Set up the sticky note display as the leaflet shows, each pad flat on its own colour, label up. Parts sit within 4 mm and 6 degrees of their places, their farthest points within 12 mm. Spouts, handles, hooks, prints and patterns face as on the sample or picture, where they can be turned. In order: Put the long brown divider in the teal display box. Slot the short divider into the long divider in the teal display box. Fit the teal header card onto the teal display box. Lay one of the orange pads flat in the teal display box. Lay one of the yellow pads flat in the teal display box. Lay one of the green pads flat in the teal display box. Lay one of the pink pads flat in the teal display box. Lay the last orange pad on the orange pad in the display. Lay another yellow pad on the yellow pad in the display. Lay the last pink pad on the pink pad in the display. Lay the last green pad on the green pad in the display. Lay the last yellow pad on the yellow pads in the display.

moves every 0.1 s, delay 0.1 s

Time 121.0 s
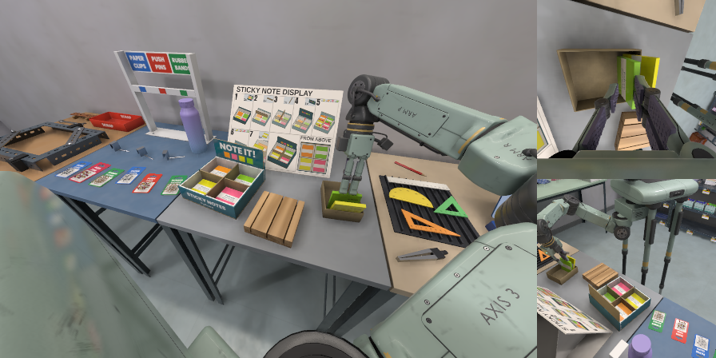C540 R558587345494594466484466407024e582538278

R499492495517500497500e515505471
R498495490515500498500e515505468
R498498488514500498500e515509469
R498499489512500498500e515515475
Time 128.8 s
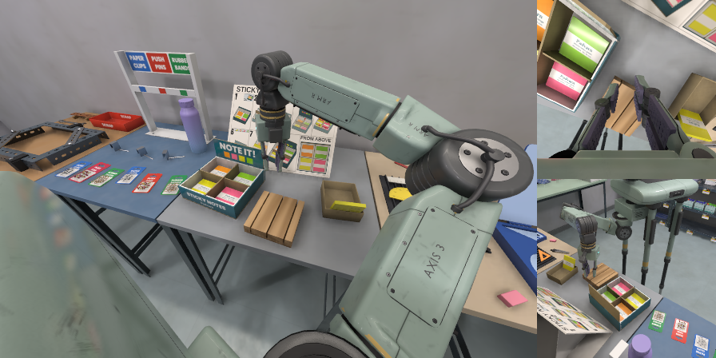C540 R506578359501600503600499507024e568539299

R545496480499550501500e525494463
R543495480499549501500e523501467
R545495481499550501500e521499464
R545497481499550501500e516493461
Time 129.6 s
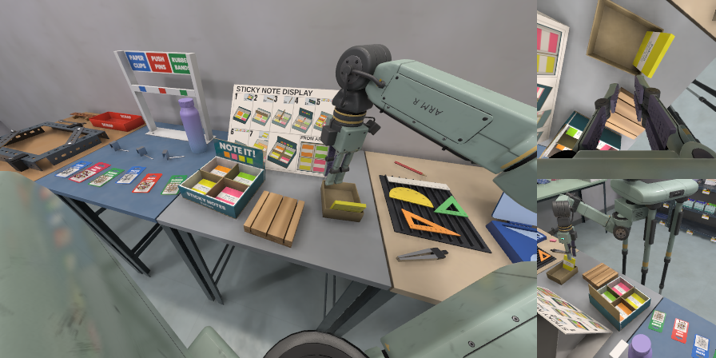C540 R543575343500600501522501402024e587538267

R520498491499523500500e503498485
R510499496499512500500e503503496
hold
hold
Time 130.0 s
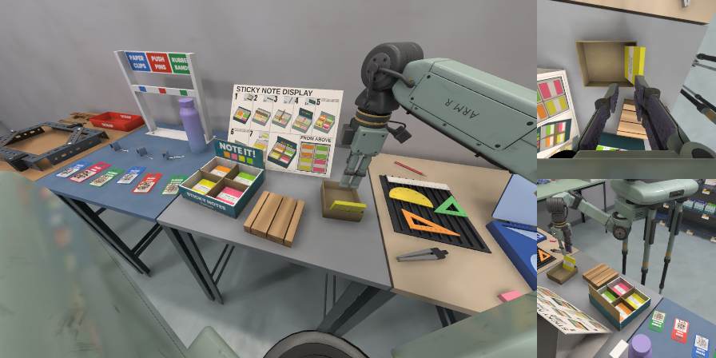C540 R553574338500600500483500402024e589537259

hold
R503508493
R505517486
R507525482
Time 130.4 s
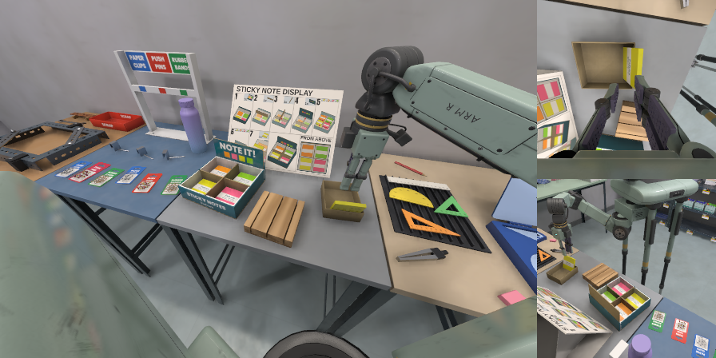C540 R554576336500600500483500401024e589538258

R507529482
R504525488
R502517497
R501509505
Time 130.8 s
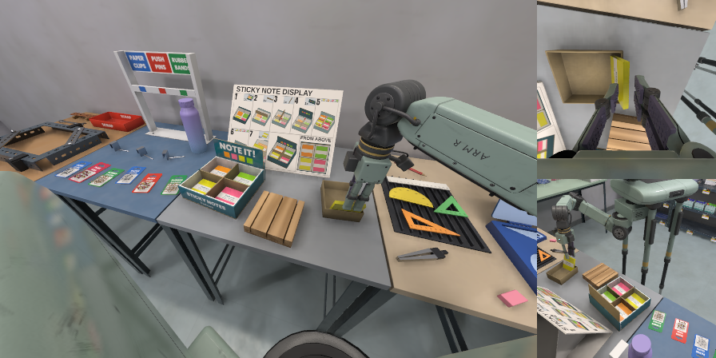C540 R556587331500600500483500401024e593543250

R501503509
R502500511
R502500511
R501501511
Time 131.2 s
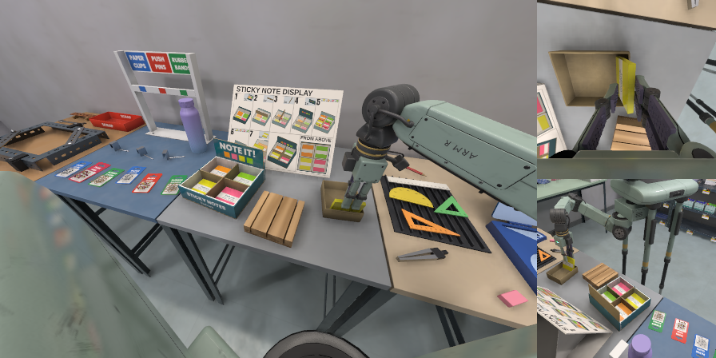C540 R557589334500600500483500401024e593544253

R502501511
hold
R500500502
hold
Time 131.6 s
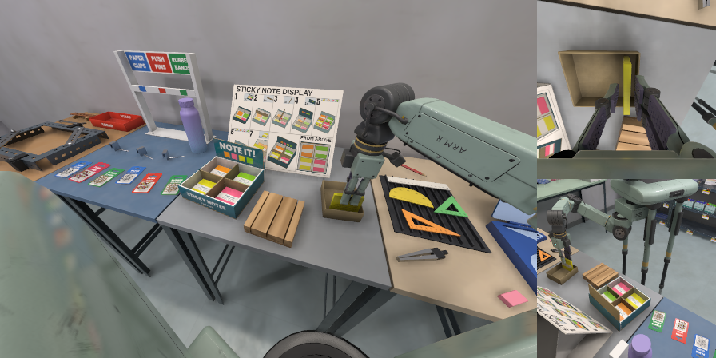C540 R557589338500600500483499401024e593544256

R500499500500500500484
hold
R500500500
hold
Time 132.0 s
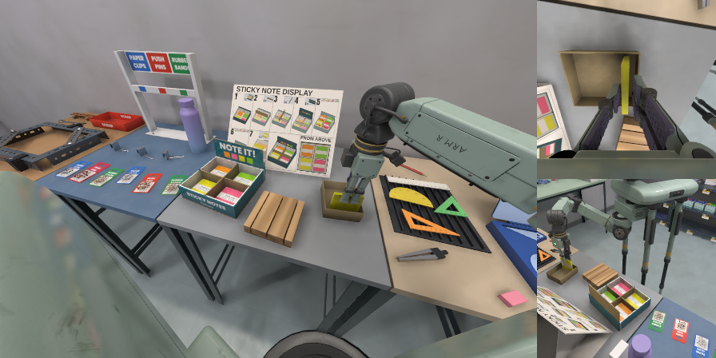C540 R557589338500600500483500401014e593544256

hold
hold
R500500500500500500497
hold
hold
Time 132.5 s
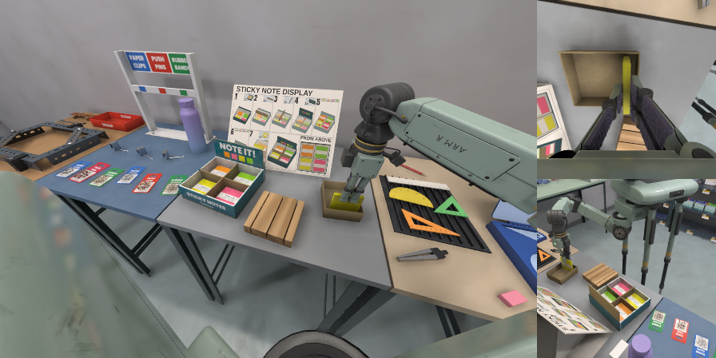C540 R557589338500600500483500401010e593544256

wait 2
R500490500e500500501
R498479500500499500500
R488473502500492500500
R476474505499483501500
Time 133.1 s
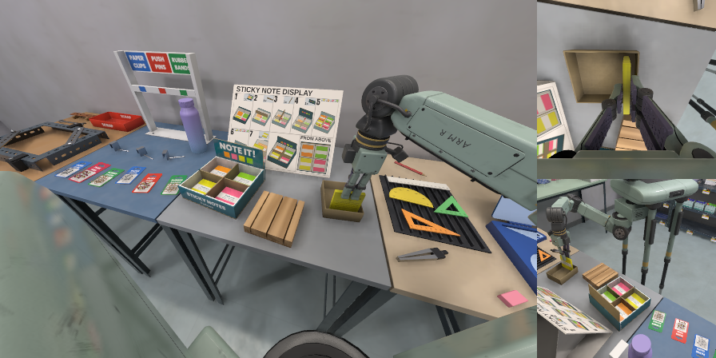C540 R557586338500600500483500401010e592543257

R460482508498471502500
R449492510497462502500
R443496511497458502500
R442496511498458503500e482509549
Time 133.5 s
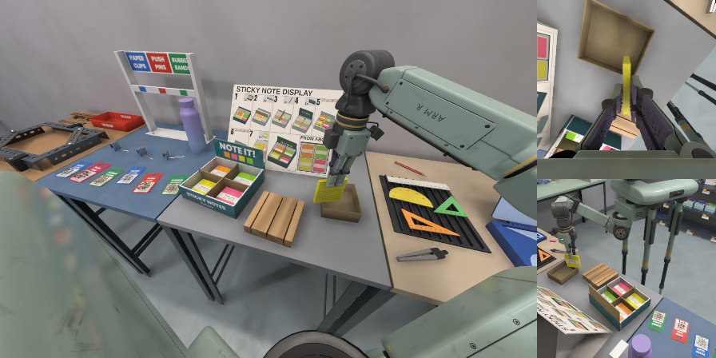C540 R541576341498600497524497403010e588541269

R443496510498459505500
R442496511498457505500
R443496511499458505500
R442496510499458506500
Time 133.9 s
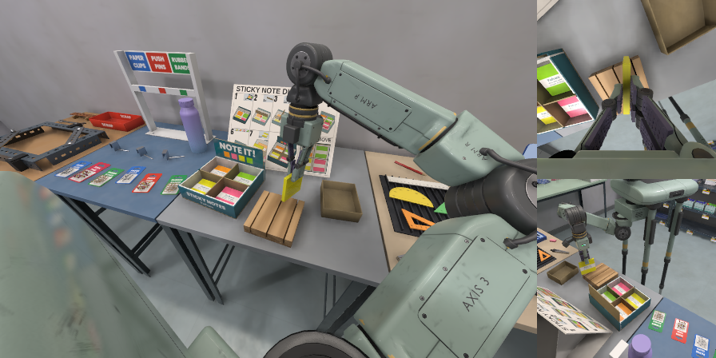C540 R516574346496600491578497438010e578544291

R444496510499459507500e463501538
R444496511499459507500e460498533
R442496511500458508500
R443496511500459508500
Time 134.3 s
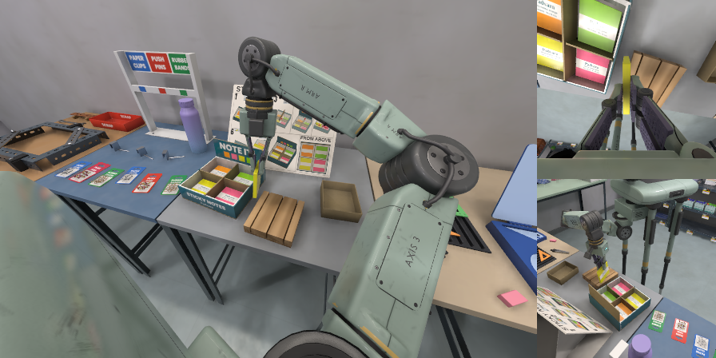C540 R490572351494599486600506497010e561545309

R443496511501459509500e452500526
R443496511501459509500e450497520
R442496511501458510500
R446498510501461510500
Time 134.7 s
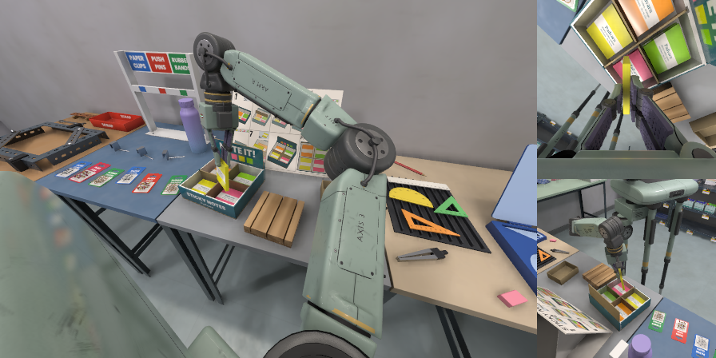C540 R465570355492598481580518557010e539546321

R458505508501470508500e461506510
R472511506501479506500e477500504
R487508504501490503500e492497500
R497502501501498501500
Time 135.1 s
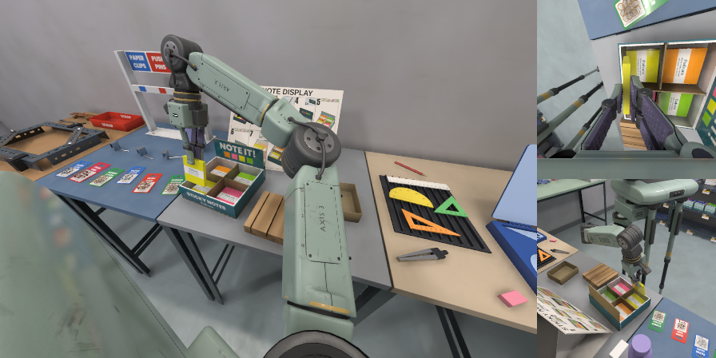C540 R446572359490597477543525587010e521548326

hold
hold
hold
hold
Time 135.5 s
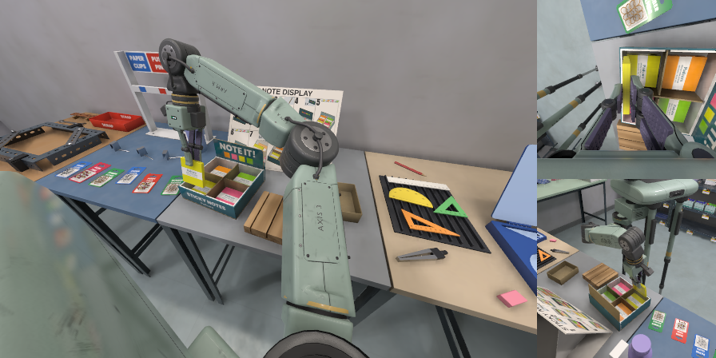C540 R445573359490597478541524588010e520547326

hold
R501500501
hold
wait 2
R499505499
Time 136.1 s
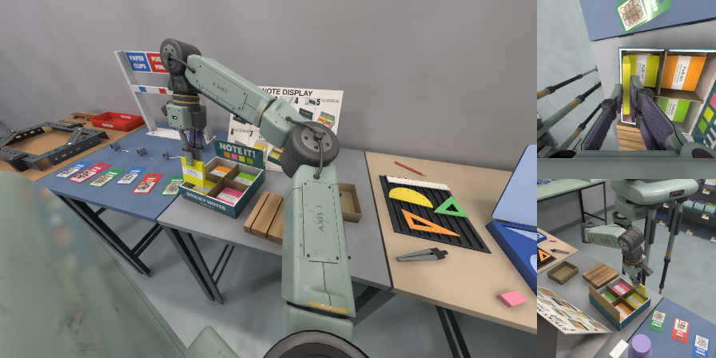C540 R445573359490597478541524588010e521548326

R499511498
R499519496
R498523495
R498519496
